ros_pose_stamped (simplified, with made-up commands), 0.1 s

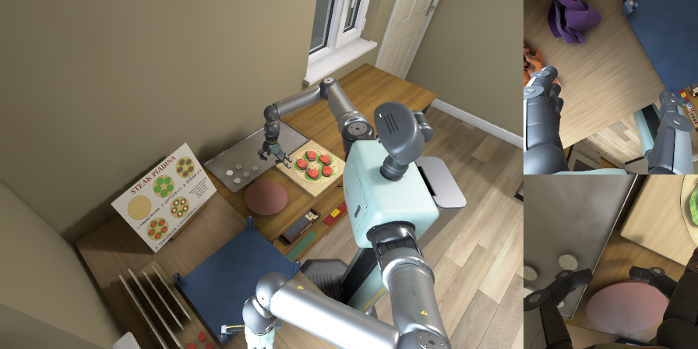R 372 -502 78, -1 0 -100, -95 32 1, 43, tips 0 -31 129, 23 101 131, 0 30 131, -23 103 129. L 451 367 296, 0 0 -100, 0 -100 0, 126, tips 0 76 145, 23 -74 147, 0 -74 147, -23 -74 147. Base. Camera 457 542 1216, -2 -64 -77, -100 3 1
right_pose: {position: {x: 0.3717, y: -0.5021, z: 0.0779}, orientation: {x: 0.582, y: -0.813, z: -0.005, w: 0.004}}
right_gripper: {position: 0.0433}
right_thumb: {thumb_x: 0.0000, thumb_y: -0.0312, thumb_z: 0.1288}
right_index: {index_x: 0.0230, index_y: 0.1011, index_z: 0.1306}
right_middle: {middle_x: 0.0000, middle_y: 0.0298, middle_z: 0.1307}
right_ring: {ring_x: -0.0230, ring_y: 0.1027, ring_z: 0.1289}
left_pose: {position: {x: 0.4506, y: 0.3673, z: 0.2955}, orientation: {x: -1.000, y: 0.000, z: 0.001, w: 0.000}}
left_gripper: {position: 0.1261}
left_thumb: {thumb_x: 0.0000, thumb_y: 0.0757, thumb_z: 0.1449}
left_index: {index_x: 0.0230, index_y: -0.0741, index_z: 0.1465}
left_middle: {middle_x: 0.0000, middle_y: -0.0741, middle_z: 0.1465}
left_ring: {ring_x: -0.0230, ring_y: -0.0741, ring_z: 0.1465}
base: {forward: 0.0000, left: 0.0000, turn_left: 0.000}

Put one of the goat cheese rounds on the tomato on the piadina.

right_pose: {position: {x: 0.4217, y: -0.5073, z: 0.0733}, orientation: {x: 0.582, y: -0.813, z: -0.005, w: 0.004}}
right_gripper: {position: 0.0436}
right_thumb: {thumb_x: 0.0000, thumb_y: -0.0306, thumb_z: 0.1291}
right_index: {index_x: 0.0230, index_y: 0.1024, index_z: 0.1297}
right_middle: {middle_x: 0.0000, middle_y: 0.0302, middle_z: 0.1305}
right_ring: {ring_x: -0.0230, ring_y: 0.1031, ring_z: 0.1285}
left_pose: {position: {x: 0.4507, y: 0.3675, z: 0.2954}, orientation: {x: -1.000, y: -0.001, z: 0.001, w: 0.000}}
base: {forward: -0.0001, left: 0.0000, turn_left: 0.000}
